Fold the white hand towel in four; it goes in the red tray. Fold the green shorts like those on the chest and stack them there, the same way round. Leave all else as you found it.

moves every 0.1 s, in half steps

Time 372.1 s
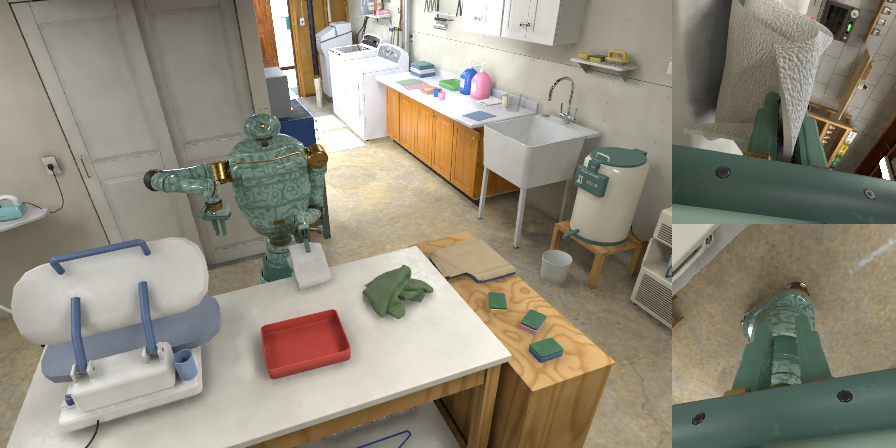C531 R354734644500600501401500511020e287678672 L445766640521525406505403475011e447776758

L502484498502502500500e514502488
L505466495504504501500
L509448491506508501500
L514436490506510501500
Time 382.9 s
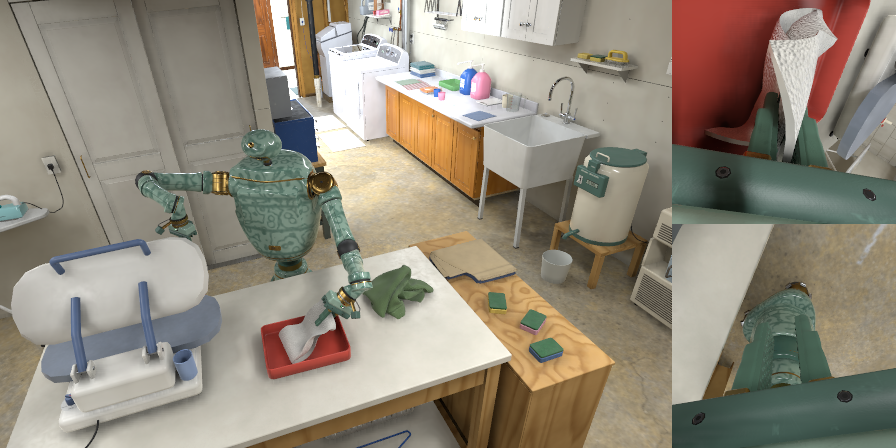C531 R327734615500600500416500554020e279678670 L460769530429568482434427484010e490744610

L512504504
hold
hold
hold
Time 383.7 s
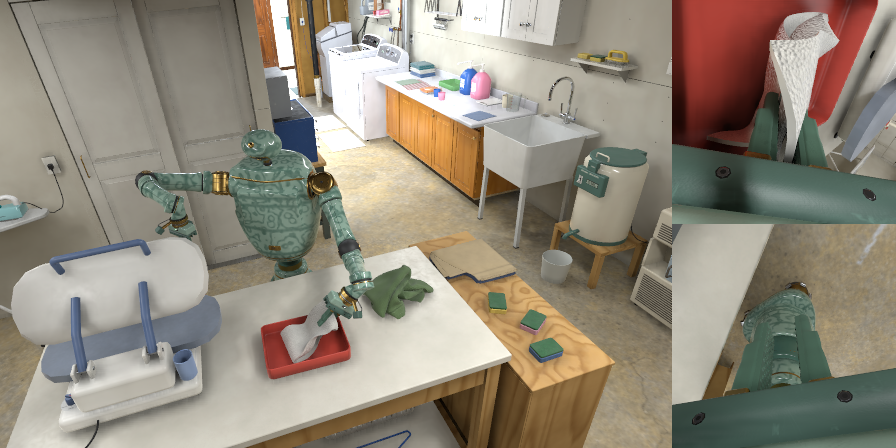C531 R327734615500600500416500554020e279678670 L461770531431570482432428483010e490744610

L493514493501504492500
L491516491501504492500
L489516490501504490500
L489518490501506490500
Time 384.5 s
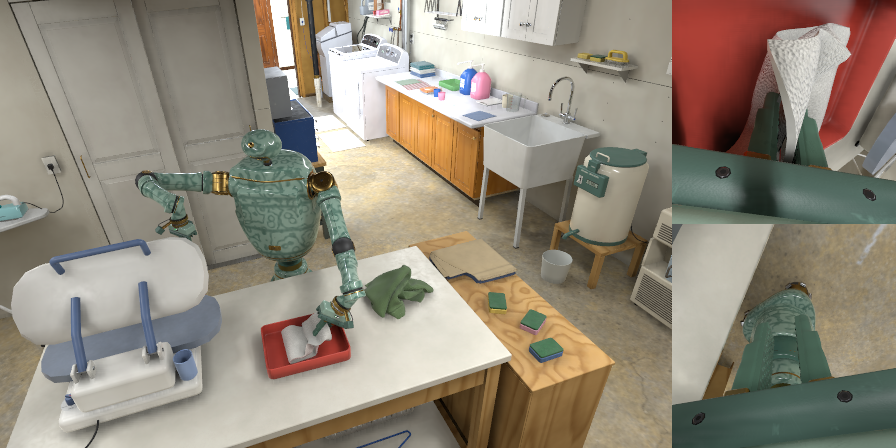C531 R327734615500600500416500554020e279678670 L457777527437577489424436486010e484738604

L487516490499504490500
L487516490499504490500
L489514492501504490500
L491510495501502492500
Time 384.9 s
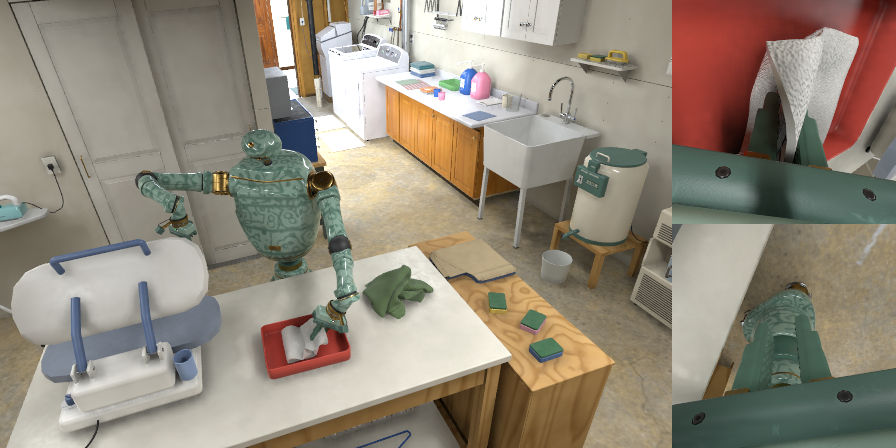C531 R327734615500600500416500554020e279678669 L454780525442581492420441488011e481733601

hold
L498508500499500496500
hold
hold
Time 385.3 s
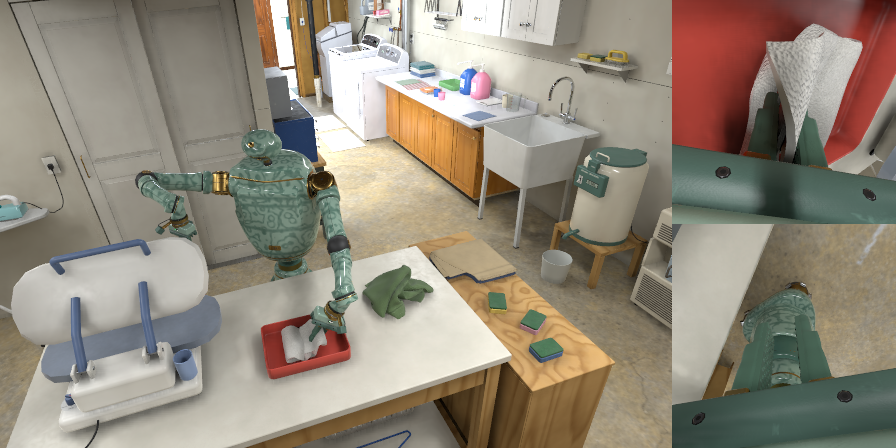C531 R327734615500600500416500554020e279678669 L453781524443582491419442489011e480733601

hold
L503496505500500502500
L507482507501500506500
L509466509500498512500
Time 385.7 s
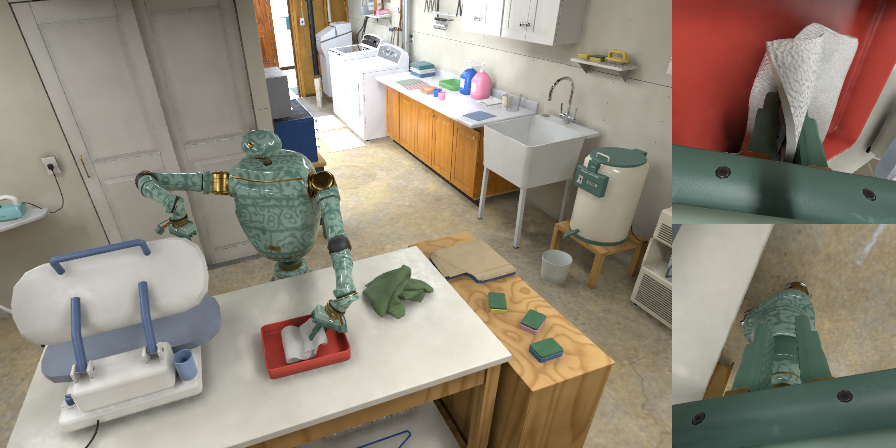C531 R326734615500600500416500554020e279678670 L453780525442581491420441489011e481734601

L510452512498498516500
L504444513498498516500
L495442507497498518500
L487442504497498518500
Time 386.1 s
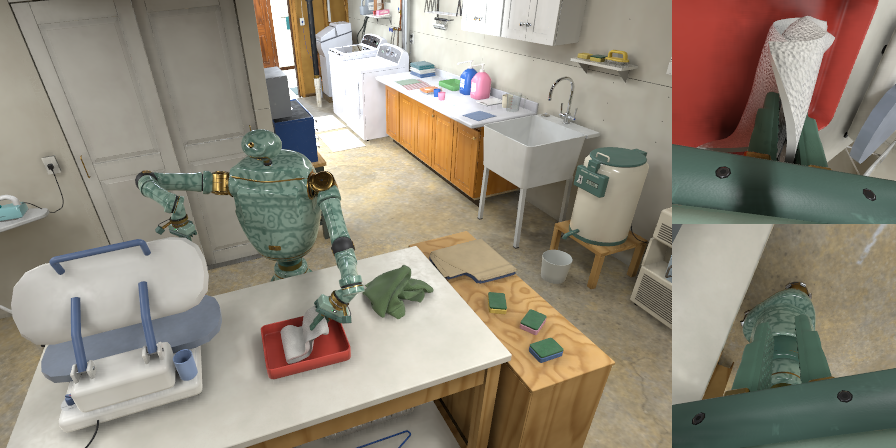C531 R327734615500600500416500554020e279678670 L454768526433573489428432488010e484737604

L482444501498498516500
L478444501498498516500
L474446498498496516500
L468454495498496516500
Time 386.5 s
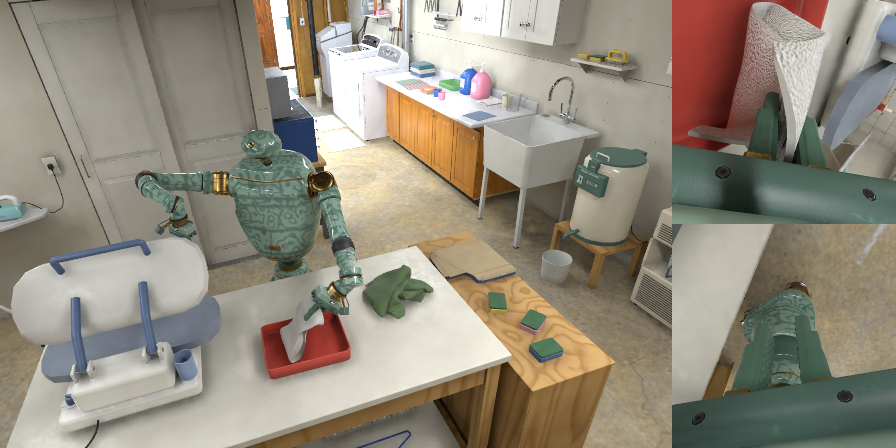C531 R326734615500600500416500554020e279678670 L450757526426566486435425487010e484737604

L461460492498498516500
L453466491496498514500
L451474491496498512500e469500494
L449482489499498510500
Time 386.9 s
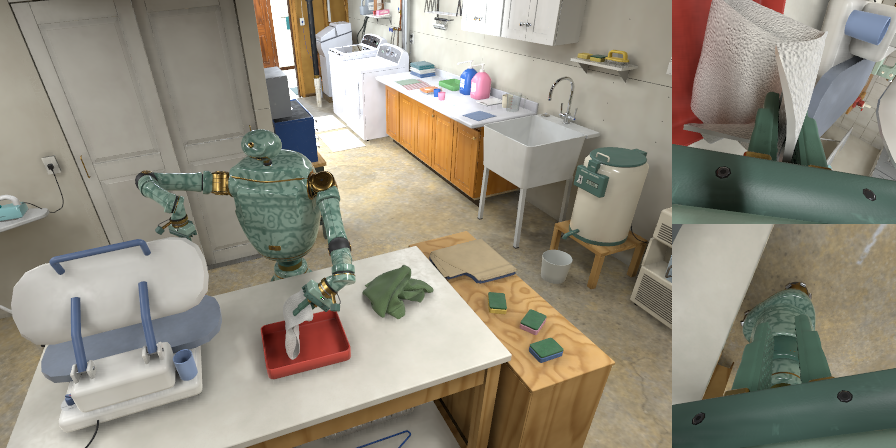C531 R326734615500600500416500554020e279678669 L441750524421560483442420488010e480736602

L447490488499500508500
L447498488499500506500
L451502489
L459502490497498504500
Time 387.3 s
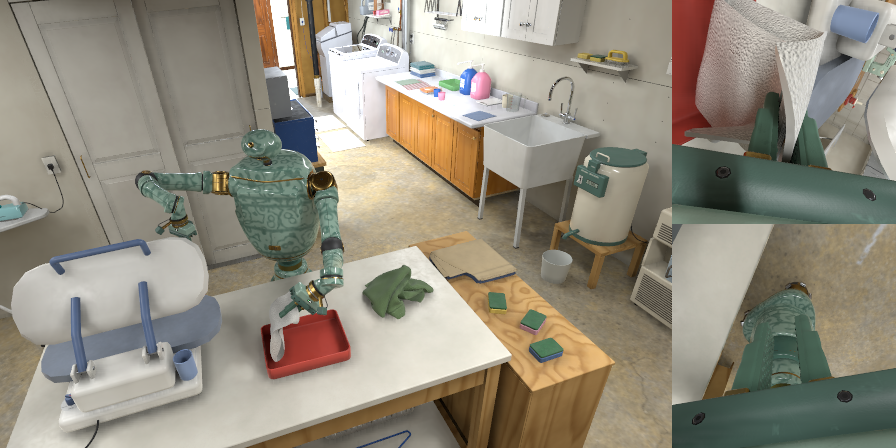C531 R326734615500600501416500554020e279678669 L429749521419557484444418488010e473734600

L471502494
L486502498
hold
L500498500
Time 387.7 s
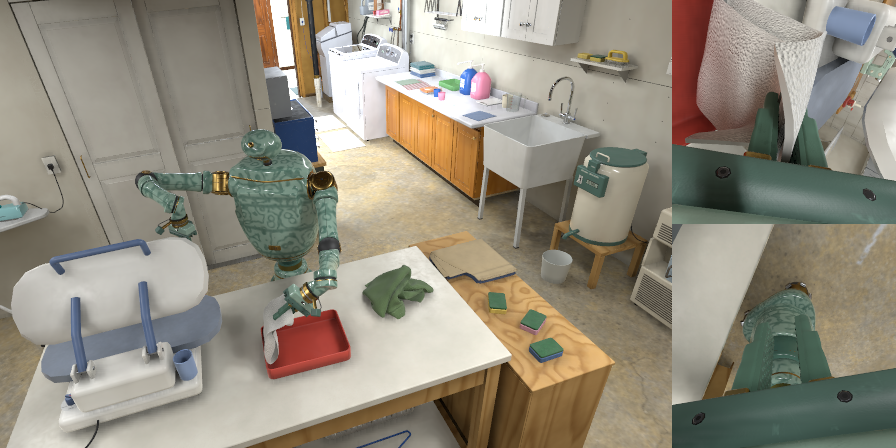C531 R326734615500600500416500554020e279678669 L425750520419557482445418488010e471734600

hold
hold
hold
hold
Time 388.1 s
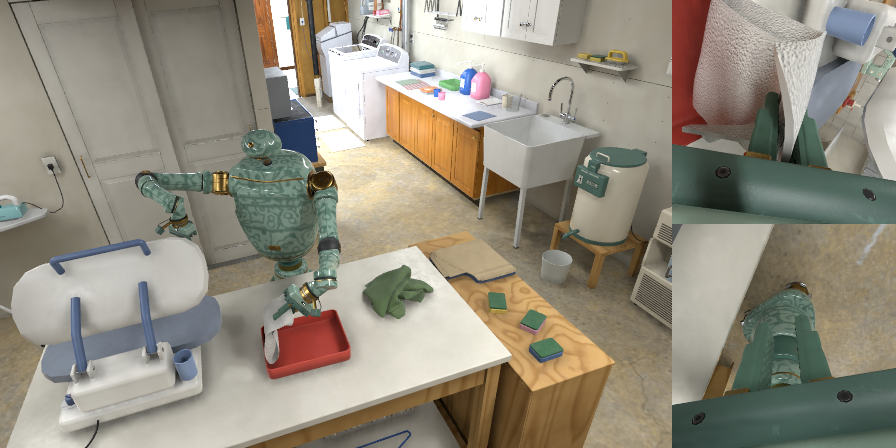C531 R326734615500600500416500554020e279678670 L425750520419557482445418488010e471734600

hold
hold
hold
hold
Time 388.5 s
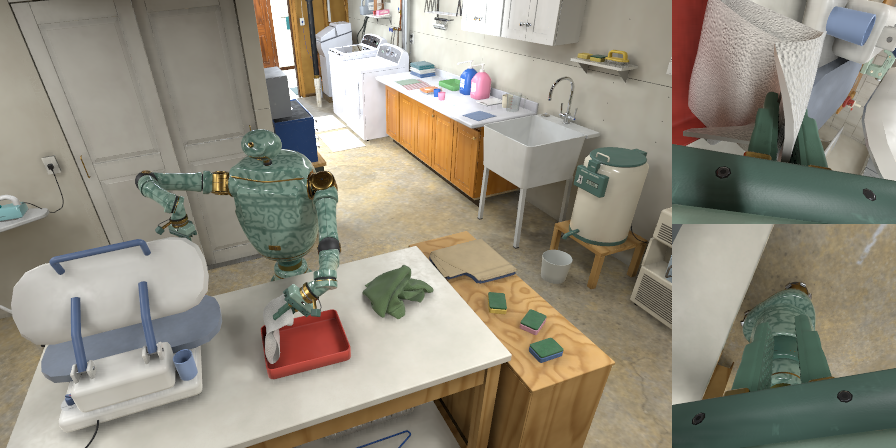C531 R326734615500600500416500554020e279678670 L425750520419557482445418488010e471734600

hold
hold
hold
hold
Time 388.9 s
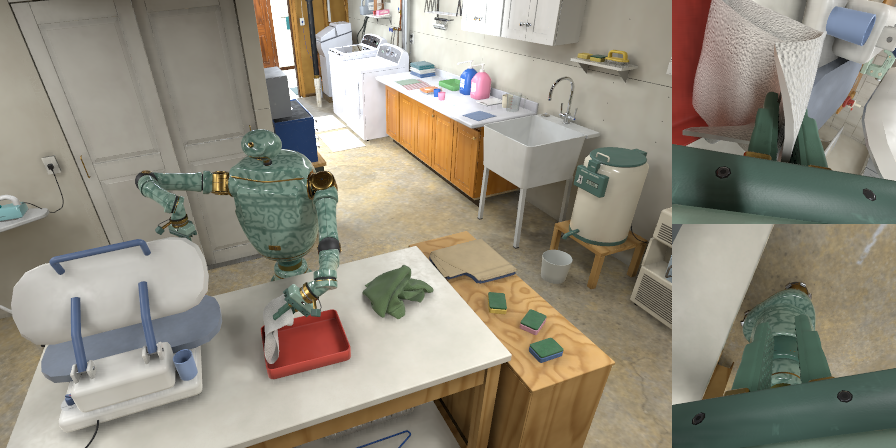C531 R326734615500600500416500554020e279678670 L425750520419557482445418488010e471734600

hold
hold
hold
hold
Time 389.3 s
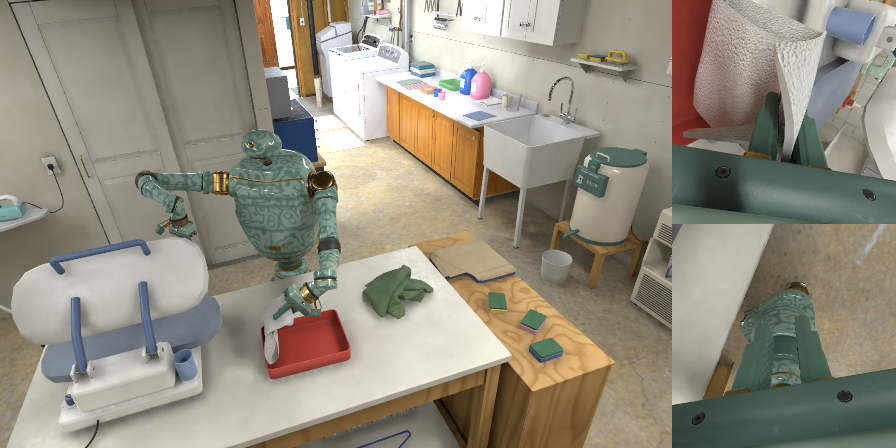C531 R326734615500600500416500554020e279678670 L425750520419557482445418488010e471734600

hold
hold
hold
hold
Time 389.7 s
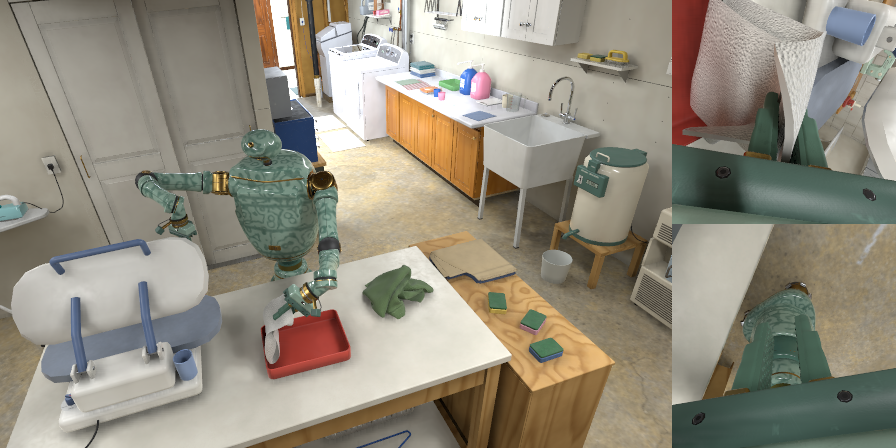C531 R326734615500600500416500554020e279678670 L425750520419557482445418488010e471734600

hold
hold
hold
hold
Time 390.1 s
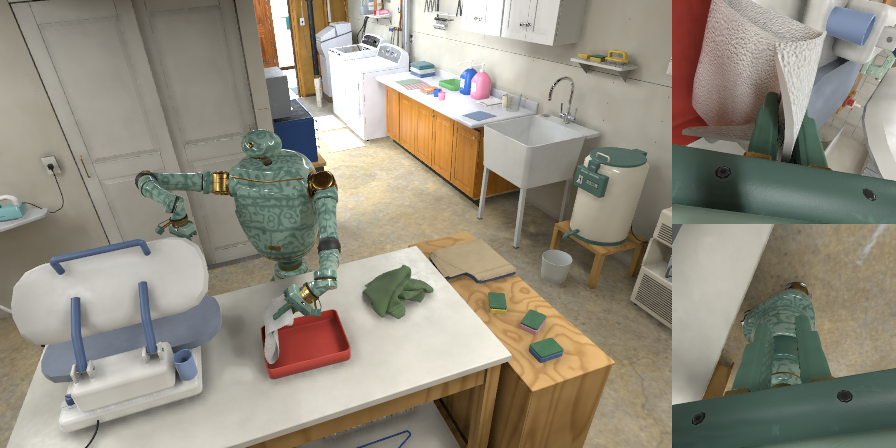C531 R326734615500600500416500554020e279678670 L425750520419557482445418488010e471734600

hold
hold
hold
hold
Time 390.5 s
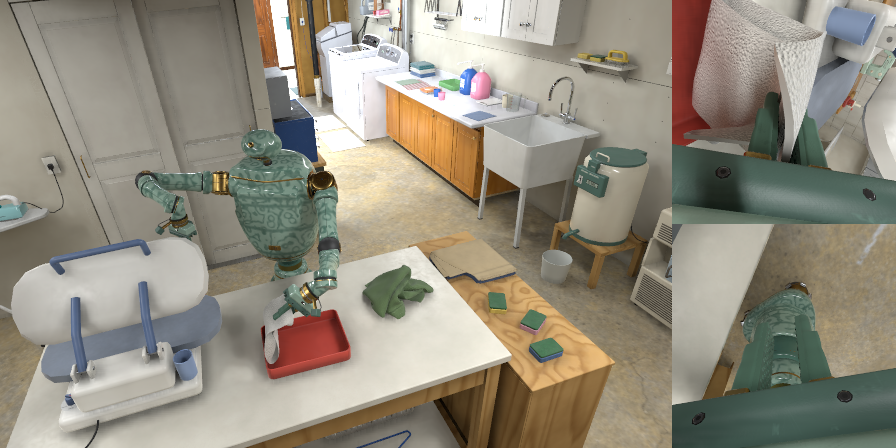C531 R326734615500600500416500554020e279678670 L425750520419557482445418488010e471734600

hold
hold
hold
hold
hold
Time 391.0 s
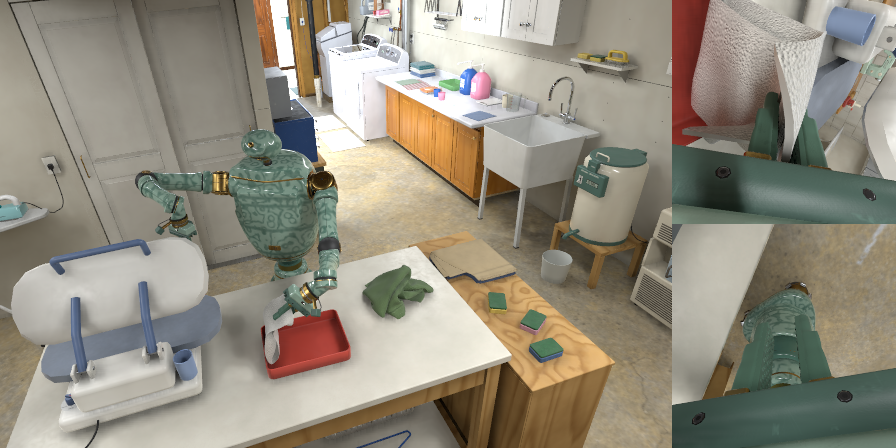C531 R326734615500600500416500554020e279678670 L425750520419557482445418488010e471734600

hold
hold
L500500502
L504506503
L506514503
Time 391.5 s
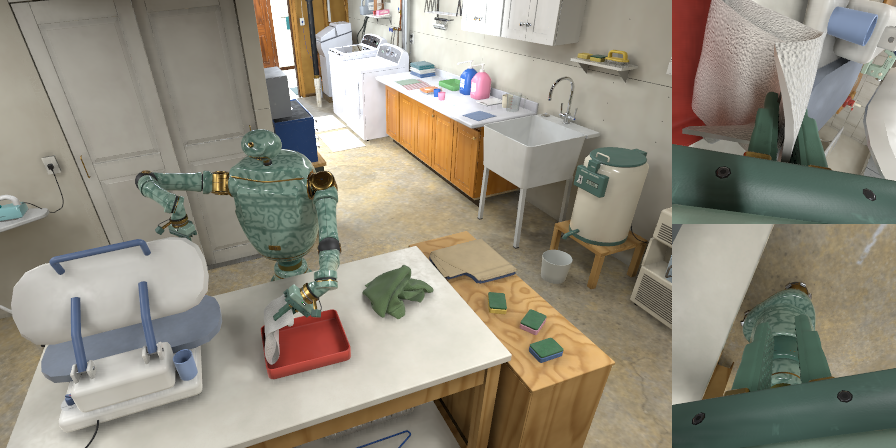C531 R326734615500600500416500554020e279678670 L426751520419557482445418488010e471734600

L512524504502500500500
L518530505502500498500
L523530507501502496500
L525528508501502496500
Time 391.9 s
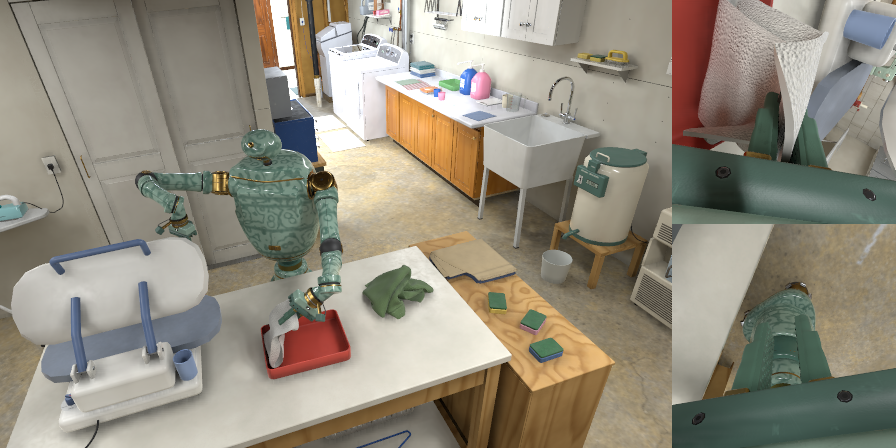C531 R326734615500600500416500554020e279678670 L429757521421559483443419488010e473736601

L527526508501500496500
L529524508501500496500
L533522509501502494500
L533522507501502494500
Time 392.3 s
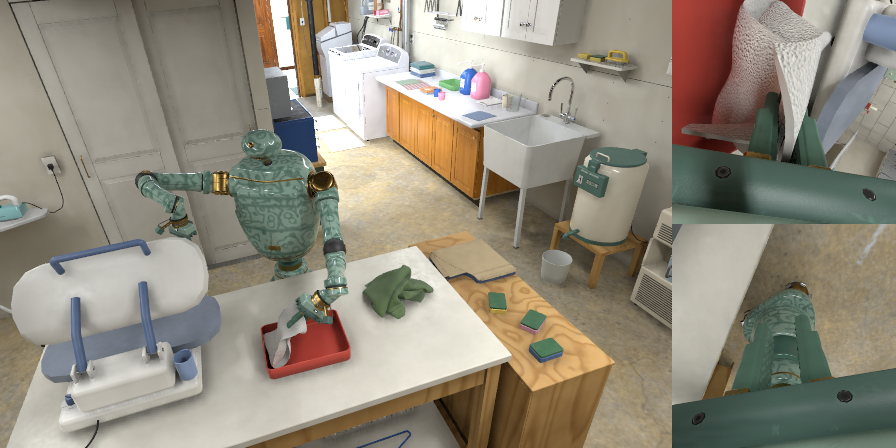C531 R326734615500600500416500554020e279678670 L436763523423562485439422488010e476738603

L533522507503502494500
L533522509503502492500
L535520507501502490500
L535520507502502488500
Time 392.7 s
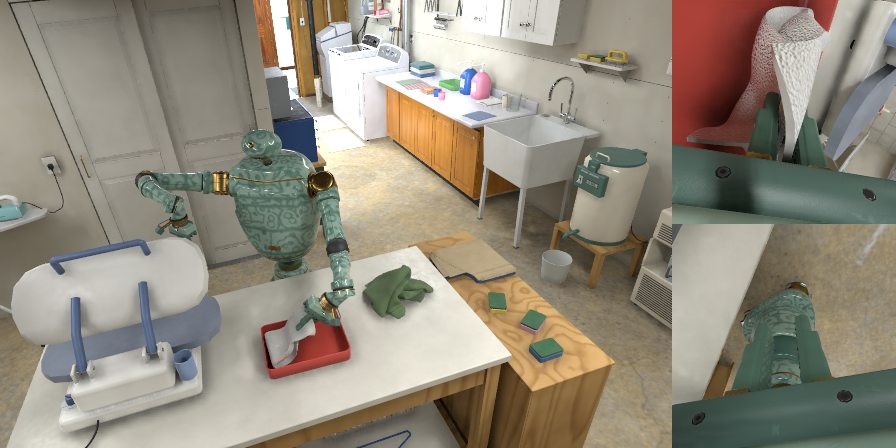C531 R326734615500600500416500554020e279678670 L443768524426566487435425487010e479738603

L535520507502502488500
L533522507502502486500
L532526505502502484500
L530530504502502484500
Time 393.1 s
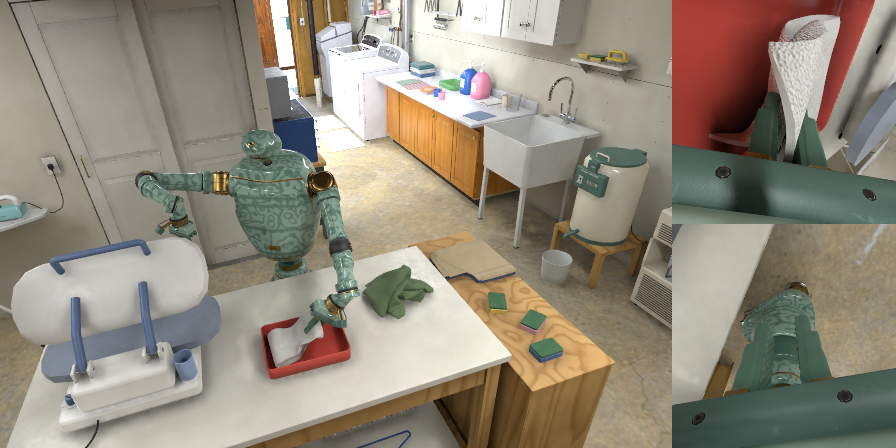C531 R326734615500600500416500554020e279678670 L450773525433573489428432487010e482737603

L528532504502502484500
L526534504503502482500
L520528501502500484500
L512520500502500488500
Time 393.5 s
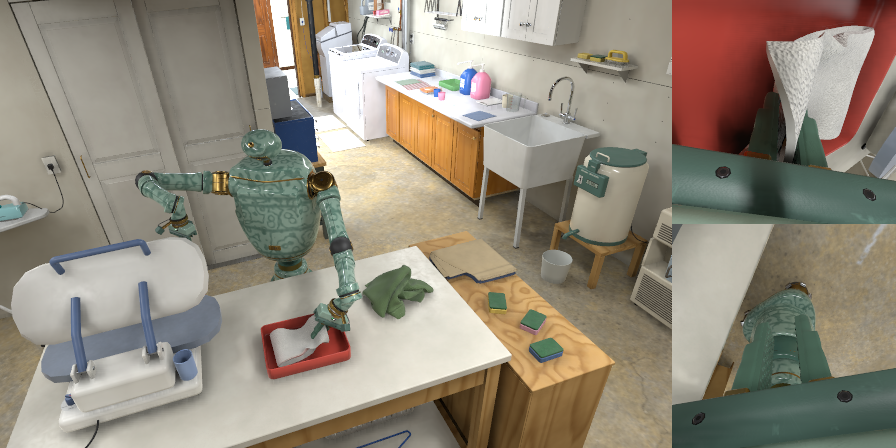C531 R326734615500600500416500554020e279678670 L455779526440579491422439487010e483736603

L506510501
hold
L502500502501500496500
hold
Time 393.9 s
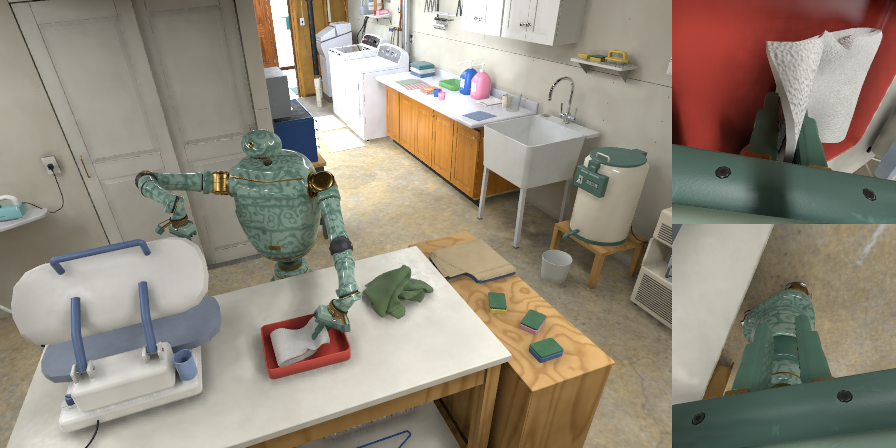C531 R326734615500600500416500554020e279678670 L456780526442581491420441487010e482736603

hold
L500498500500500500528
L502498500
L502496500
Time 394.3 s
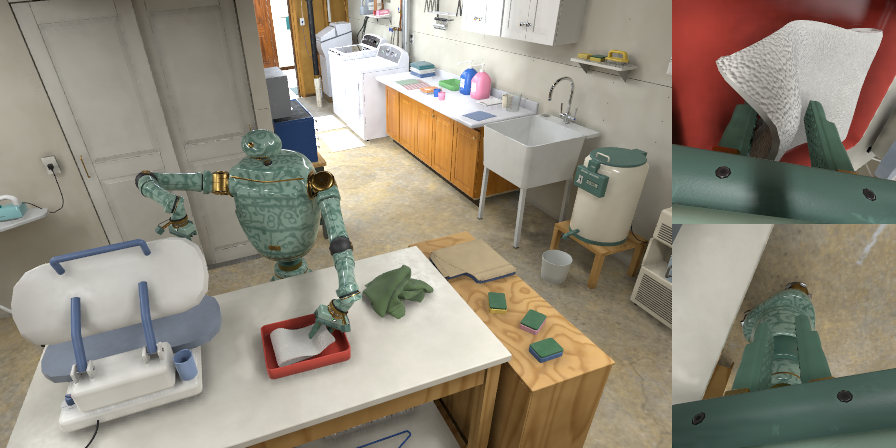C531 R326734615500600500416500554020e279678670 L456780526441581491420441487038e483736603

L502496502
L502496502
hold
hold
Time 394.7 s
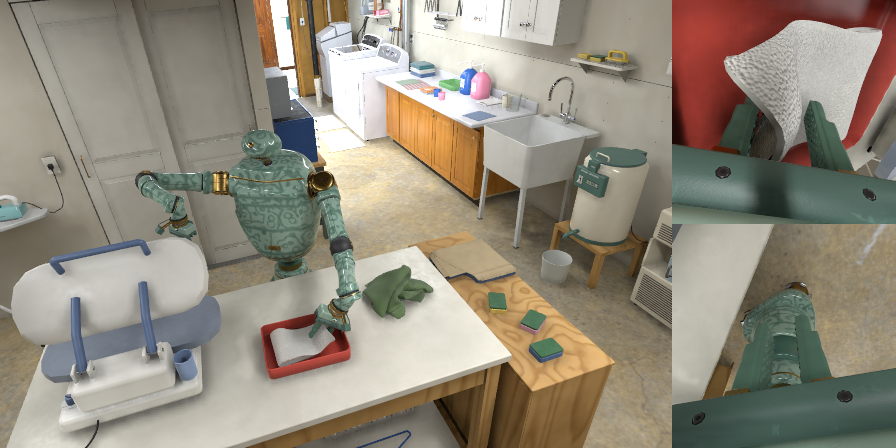C531 R326734615500600500416500554020e279678670 L456780526442581491420441487038e483736603

hold
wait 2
L510496503
L520494505
L531490508498500500500
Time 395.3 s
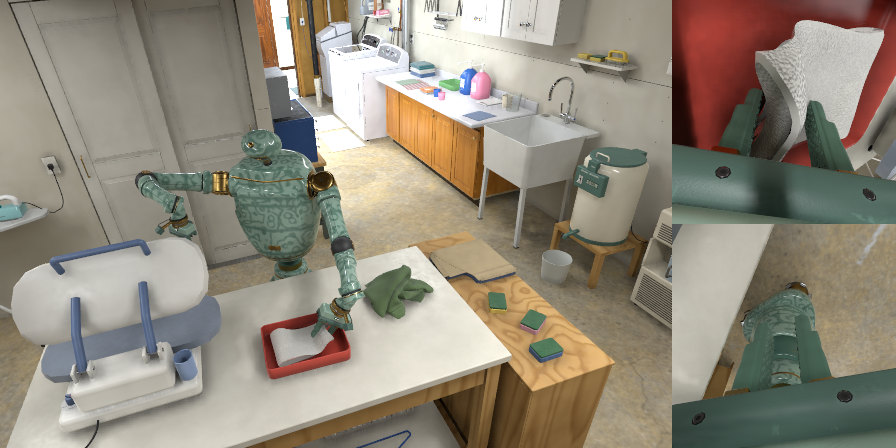C531 R326734615500600500416500554020e279678670 L459779527442581491420441487038e484736603

L539484510
L541482512
L541480512500500498500
L539476512
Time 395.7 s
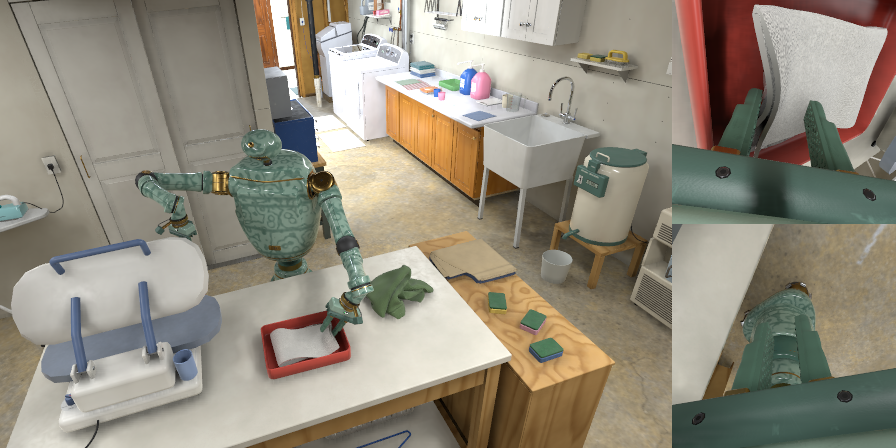C531 R326734615500600500416500554020e279678670 L466776528442581490420442487038e489737605

L535472509502500498500
L531468510503498496500
L527464510503494494500
L525462512501492492500e513504506
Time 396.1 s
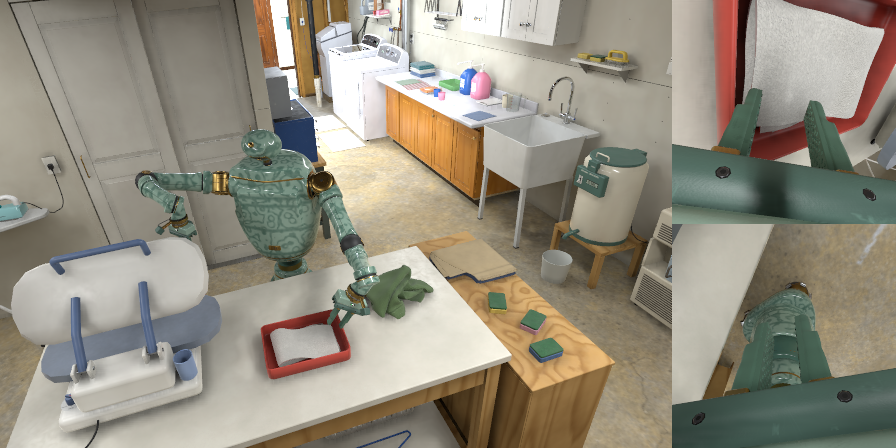C531 R326734615500600500416500554020e279678670 L474768531445583490418444484038e493736606

L520462513501490490500
L516474518500490484500
L513486524497492477500
L508496527492492473500
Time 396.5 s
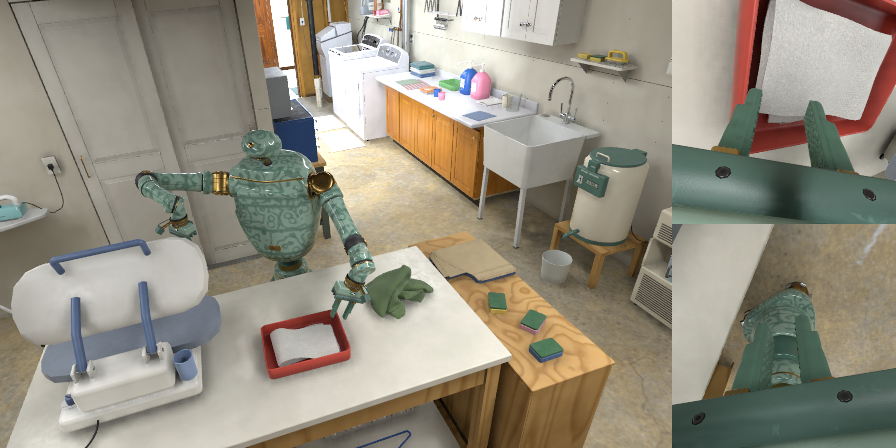C531 R327734615500600500416500554020e279678670 L477764534456589486414454479038e497739609

L504500529488492472500
L500502528486494474500
L500502526486496474500e510530532
L500502526484496473500e506528531
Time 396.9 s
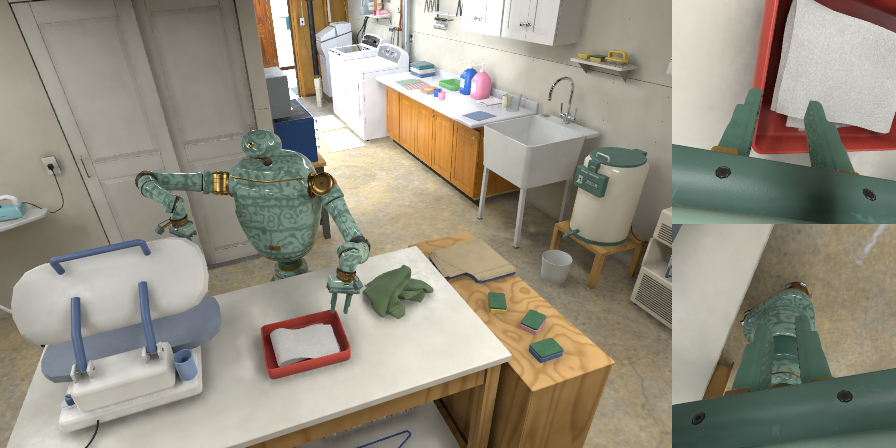C531 R327734615500600501416500554020e279678670 L478764540479594472406472479038e500746616

L500502528484494473500e508526531
L500500528484494473500e510524530
L500500526484494473500
L500500526484494473500
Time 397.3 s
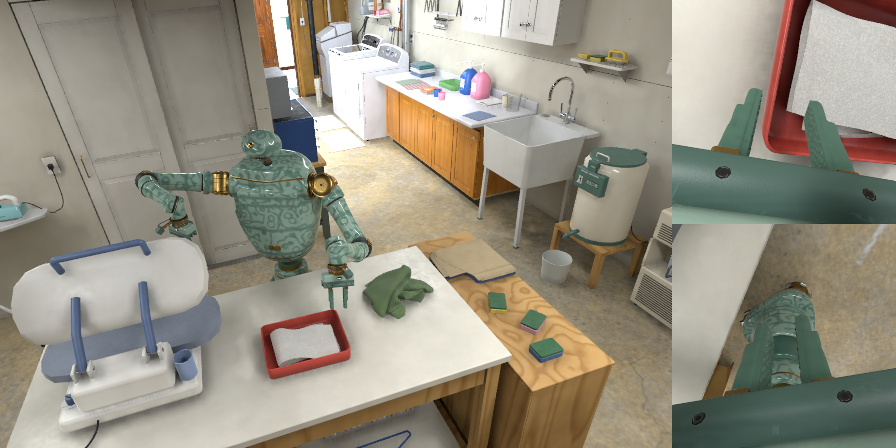C531 R326734615500600501416500554020e279678669 L478764546499592460403489477038e502751623

L498500526483494475500
L499500522487496480500
L500500516490498486500
L499500508495498493500
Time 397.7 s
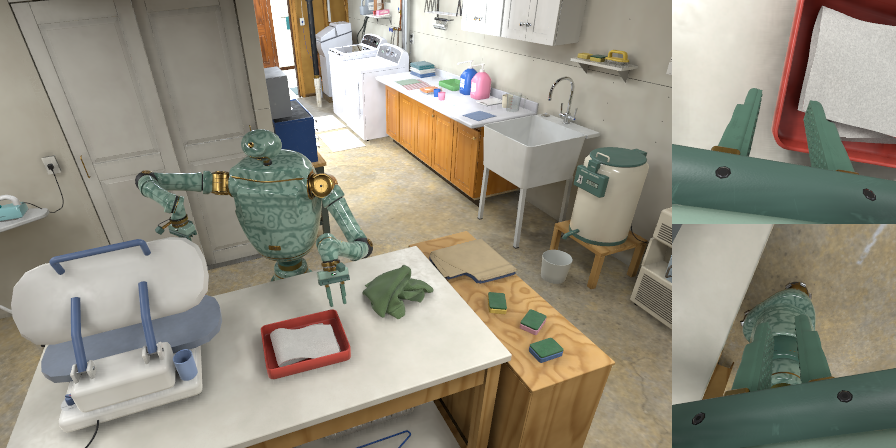C531 R326734615500600500416500554020e279678670 L478764550512587451403499475038e504754628

hold
hold
hold
L500508502500500500490
L500518500
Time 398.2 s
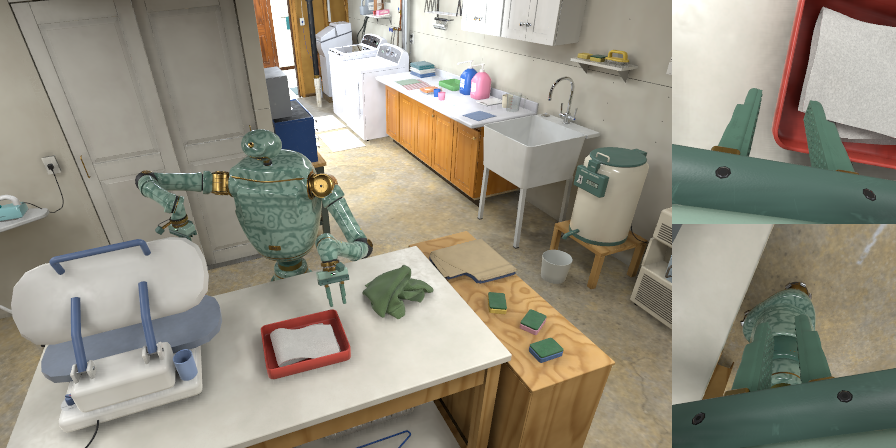C531 R326734615500600500416500554020e279678670 L478764550512587451403500475028e503754628

L498530498
L499536496
L499540496
L499540496
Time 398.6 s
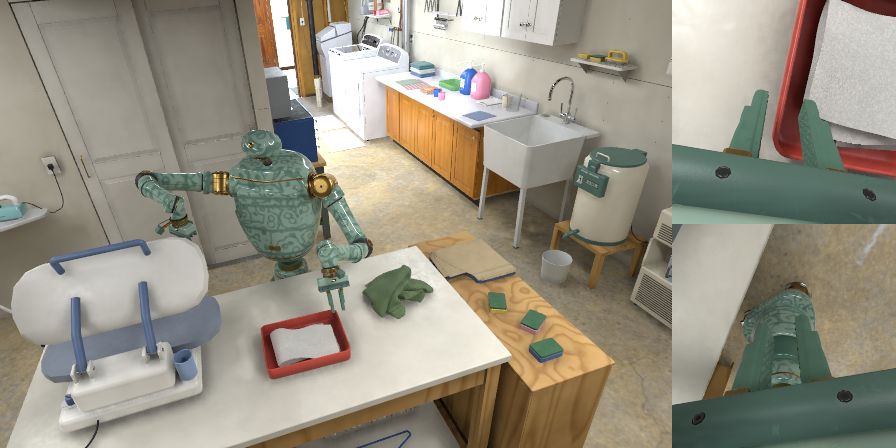C531 R326734615500600500416500554020e279678670 L477772549513587452403500475028e504756631

L501540496500500500500
L501538494
L503532494
L501522496500500500500
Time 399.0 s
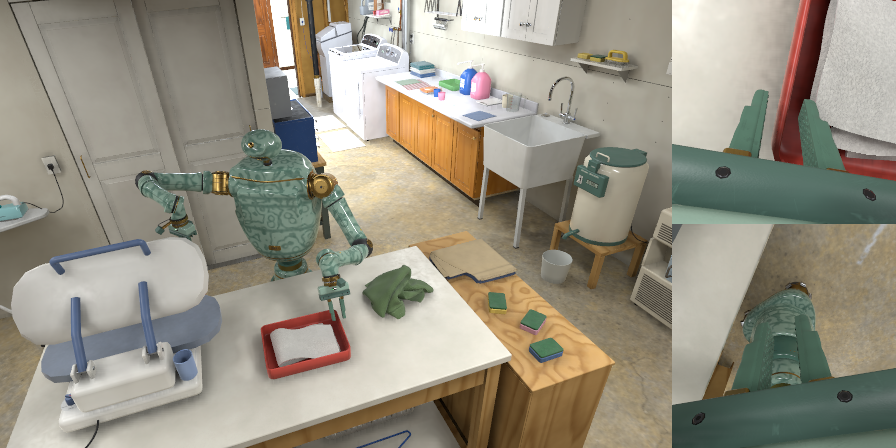C531 R326734615500600500416500554020e279678670 L477780548513587452403500475028e504757633

L500510500
hold
hold
hold
L502500500500500500495
